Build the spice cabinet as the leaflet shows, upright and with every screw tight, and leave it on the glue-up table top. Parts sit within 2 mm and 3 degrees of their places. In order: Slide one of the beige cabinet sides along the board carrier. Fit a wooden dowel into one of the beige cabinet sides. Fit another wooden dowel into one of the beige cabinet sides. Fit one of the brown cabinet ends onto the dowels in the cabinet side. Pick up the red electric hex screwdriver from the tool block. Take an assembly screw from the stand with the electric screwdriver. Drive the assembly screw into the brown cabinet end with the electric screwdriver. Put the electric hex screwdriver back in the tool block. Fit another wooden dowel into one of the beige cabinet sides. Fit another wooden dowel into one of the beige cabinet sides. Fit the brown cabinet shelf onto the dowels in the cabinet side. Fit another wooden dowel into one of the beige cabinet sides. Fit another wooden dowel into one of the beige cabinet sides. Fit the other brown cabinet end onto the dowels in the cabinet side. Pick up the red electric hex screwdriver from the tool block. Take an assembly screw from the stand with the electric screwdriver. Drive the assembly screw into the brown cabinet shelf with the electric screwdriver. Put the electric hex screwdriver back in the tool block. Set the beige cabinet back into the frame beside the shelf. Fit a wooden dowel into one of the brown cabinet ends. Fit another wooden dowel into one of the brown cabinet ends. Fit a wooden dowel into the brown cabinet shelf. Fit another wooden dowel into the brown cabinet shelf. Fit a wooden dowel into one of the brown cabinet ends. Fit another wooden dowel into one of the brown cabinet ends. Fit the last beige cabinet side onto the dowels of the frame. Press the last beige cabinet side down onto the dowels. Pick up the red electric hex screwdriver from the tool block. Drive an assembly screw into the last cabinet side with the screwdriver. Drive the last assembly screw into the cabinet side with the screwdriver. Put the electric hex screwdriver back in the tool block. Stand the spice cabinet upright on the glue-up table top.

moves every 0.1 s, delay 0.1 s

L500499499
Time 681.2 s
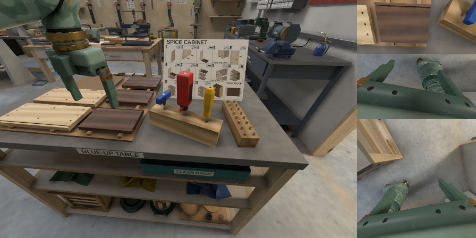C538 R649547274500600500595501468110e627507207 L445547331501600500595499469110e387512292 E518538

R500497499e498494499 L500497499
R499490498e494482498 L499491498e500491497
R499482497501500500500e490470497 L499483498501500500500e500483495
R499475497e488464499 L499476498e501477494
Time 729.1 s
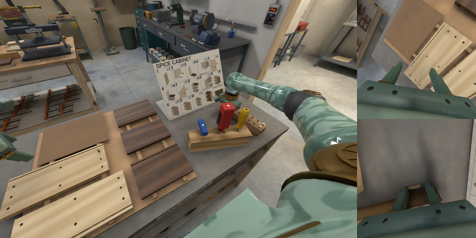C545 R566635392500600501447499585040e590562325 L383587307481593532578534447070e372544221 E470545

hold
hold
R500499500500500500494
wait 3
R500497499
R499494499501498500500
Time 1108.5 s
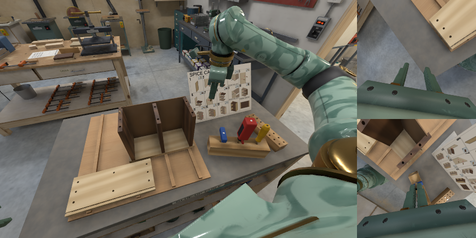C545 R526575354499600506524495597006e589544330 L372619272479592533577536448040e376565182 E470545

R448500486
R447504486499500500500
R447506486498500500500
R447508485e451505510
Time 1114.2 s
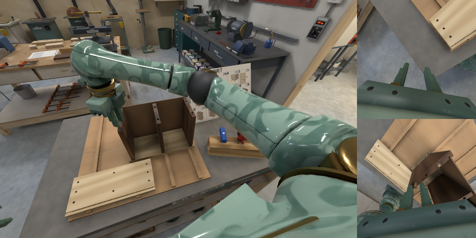C545 R447586334500600500524499597018e518548331 L372619272480592533577536448040e376565182 E470545

hold
hold
R501499500500500500482
hold
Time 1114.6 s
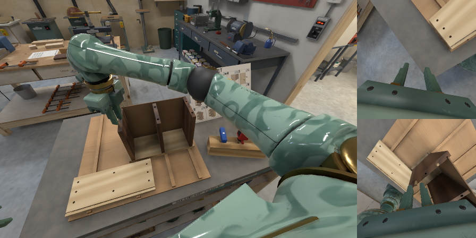C545 R447585334501600500524500597017e518547331 L372619272480592533577536448040e376565182 E470545

hold
R500501499
R500504500
R500507500
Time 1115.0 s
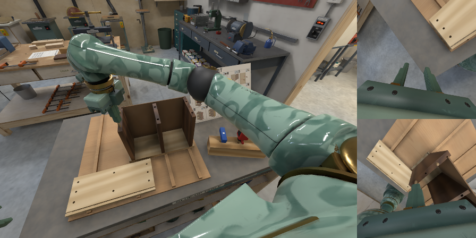C545 R447586334501600500524500597000e518547331 L372619272480592533577536448040e376565182 E470545

R500509500
R501510499
R501512499
R501517499
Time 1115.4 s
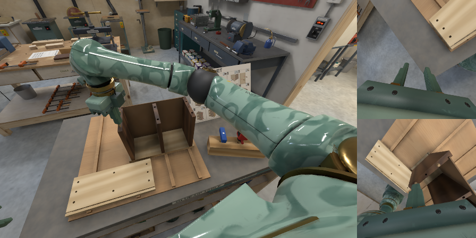C545 R447588334500600501524499597000e518549331 L372619272479592533577536448040e376565182 E470545

R501520499
R501521500
R501521500
R501520500
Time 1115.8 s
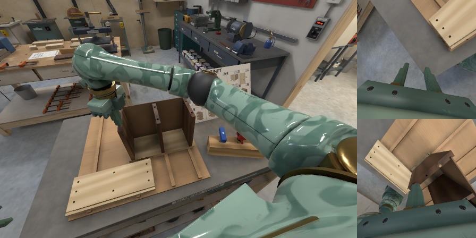C545 R447590335499600501524499597000e518550332 L372619272479592533577536448040e376565183 E470545

hold
R501519500
hold
hold
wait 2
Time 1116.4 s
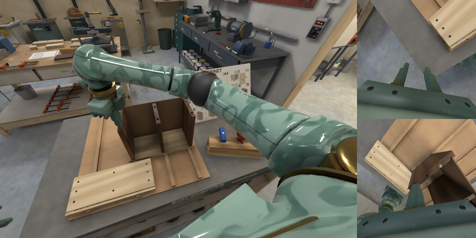C545 R447590335499600501524499597000e518551332 L372619272479592533577536448040e376565183 E470545

R501507500
R501494500
R501476500e498484501
R501461500
R500472498
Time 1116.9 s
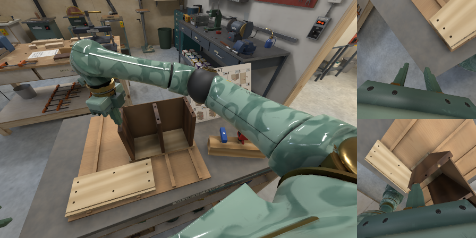C545 R447583334501600500524500597000e518544331 L372619272480592533577536448040e376565181 E470545

R500490499
hold
hold
B500499500
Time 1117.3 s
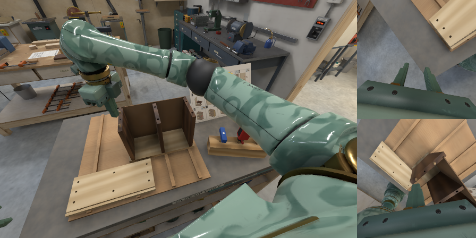C545 R447579334501600500524499597000e518542331 L372619272480592533577536448040e376565182 E470545

B498493500
B496481499
B494469499
B492460499
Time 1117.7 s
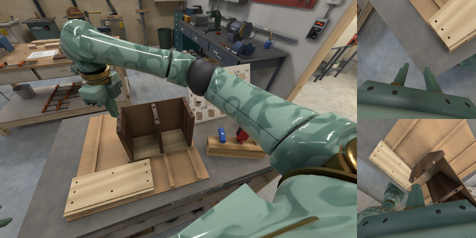C545 R448579334501600501524499597000e519542332 L373620272480592533577536448040e378565182 E470545

B491458499
B492462499
B494470499
B497483499
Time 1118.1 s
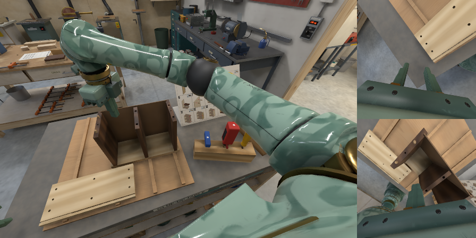C545 R447579334500600500524500597000e518542332 L372619272479592533577536448040e377565182 E470545

hold
hold
hold
hold
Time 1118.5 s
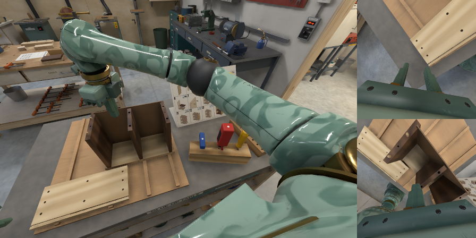C545 R447579334501600500524500597000e518542331 L372619272479592533577536448040e376565182 E470545

hold
hold
hold
hold
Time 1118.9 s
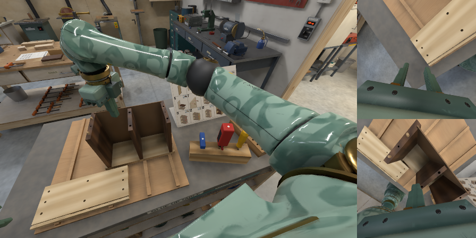C545 R447579334501600500524499597000e518542331 L372619272479592533577536448040e376565182 E470545

hold
hold
R511496503
R522492507
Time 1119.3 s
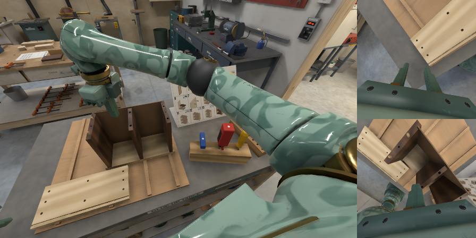C545 R447579334501600500524500597000e519542332 L372619272480592533577536448040e376565182 E470545

R536490513501500501500
R545491516501500501518
R550496518e548503513
R551503518
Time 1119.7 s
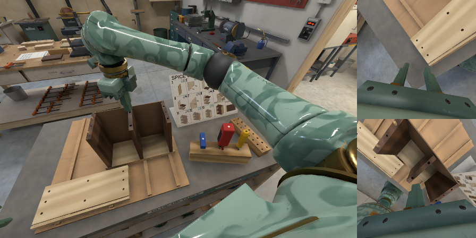C545 R463575340499600502524498597018e537541338 L372619272480592533577536448040e376565182 E470545

R550511517500500500500
R549517517
R548521516e545521498
R547524516
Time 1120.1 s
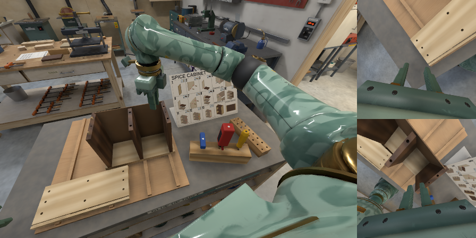C545 R481579346498600502524498597018e552545339 L372620272480592533577536448040e376565182 E470545

R546525516
R546525517500499499500
R546524516
R546524516
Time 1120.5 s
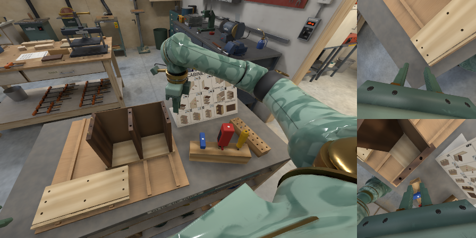C545 R503591355499600502523499597018e575555335 L372620272480592533577536448040e376565182 E470545

R546524516e534515484
R546524516500500499500e532514483
R545524516
R545524516
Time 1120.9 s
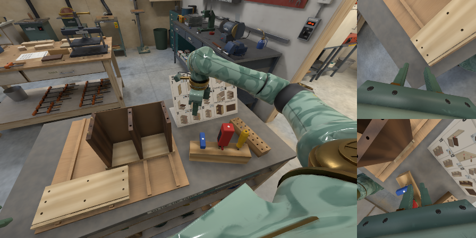C545 R523601361499600501523499597018e589560327 L372619272480592533577536448040e376565182 E470545

R545523516
R545523516
R545523516
R545523516
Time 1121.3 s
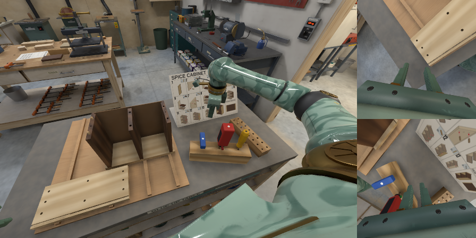C545 R542612368499600501523499597018e599561320 L372619272480592533577536448040e376565182 E470545

R545524516
R545524516
R546523516500499499500
R546523516
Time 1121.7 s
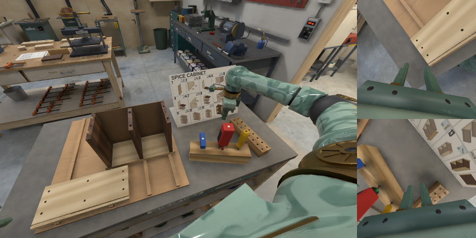C545 R561622375499600501523499597018e605560316 L372619272480592533577536448040e376565182 E470545

R545523517
R543523516
R536519512
R525513508
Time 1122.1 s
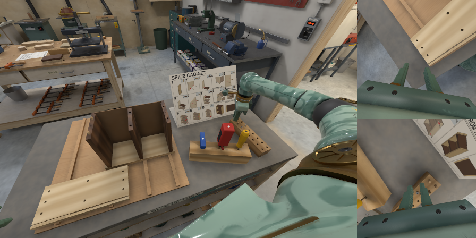C545 R580633382500600500523500597018e605562315 L372619272480592533577536448040e376565182 E470545

R513507504
hold
hold
hold
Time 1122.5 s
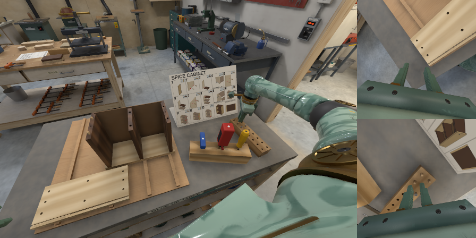C545 R585635384500600500523500597018e604563315 L372619272480592533577536448040e376565182 E470545

hold
hold
hold
R498507499
R497514499
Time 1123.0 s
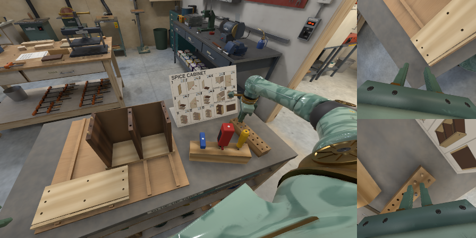C545 R585636384500600501523499597018e604564315 L372619272480592533577536448040e376565182 E470545

R498517499
R499514499
R500508499
hold
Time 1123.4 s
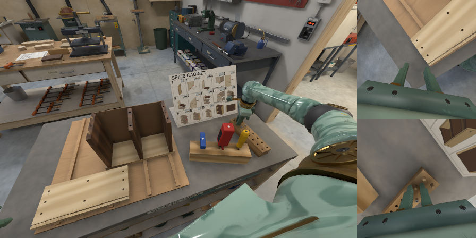C545 R584642383500600500523500597018e602567315 L372619272480592533577536448040e376565182 E470545

hold
R500500500500500500482
R500500500
hold
hold
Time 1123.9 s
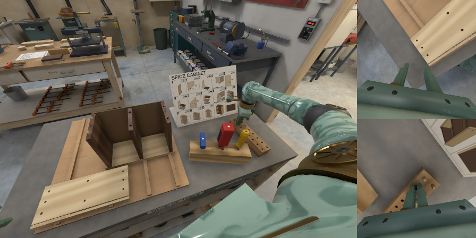C545 R584642383500600500523500597006e602567315 L372619272479592533577536448040e376565182 E470545

hold
hold
hold
R500492500
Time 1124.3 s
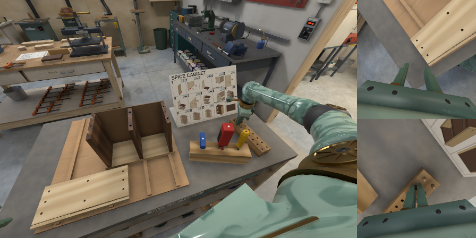C545 R584642383500600500523500597006e602567315 L372619272479592533577536448040e376565182 E470545

R499483500
R495471499
R489463497
R476461494
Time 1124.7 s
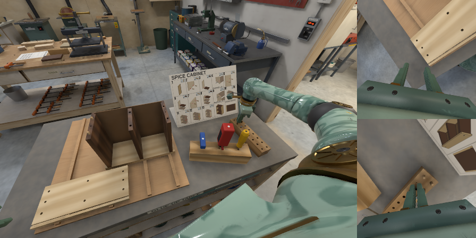C545 R583633383500600501523499597006e605561315 L372619272479592533577536448040e376565182 E470545

R464464491
R458465491
R457465491
R456464490
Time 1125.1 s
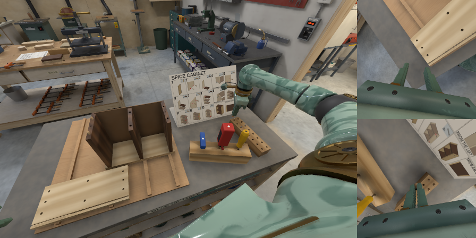C545 R570620380501600501523499597006e605558316 L372619272479592533577536448040e376565182 E470545

R457465490
R457464490
R457465491
R457465491499501500500
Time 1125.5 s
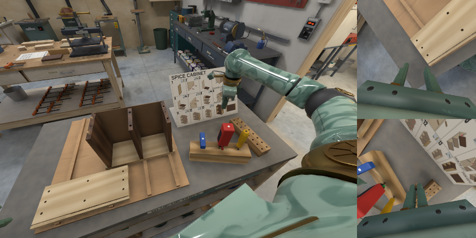C545 R550602376501600501523499597006e597557323 L372619272479592533577536448040e376565182 E470545

R457466491
R455468490
R454471490
R451474490
